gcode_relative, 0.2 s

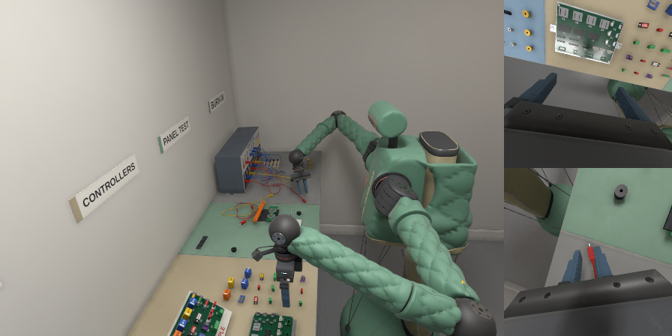R 473 -251 68, -22 37 -90, 87 50 -1, 24. L 456 699 255, 0 0 -100, 0 -100 0, 110. Base. Camera 341 1438 987, 23 -89 -40, -97 -20 -10

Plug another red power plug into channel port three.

T1 G91 G1 X-0.2 Y0.7 Z-2.5
T2 G91 G1 X-0.1 Y-0.3 Z0.3
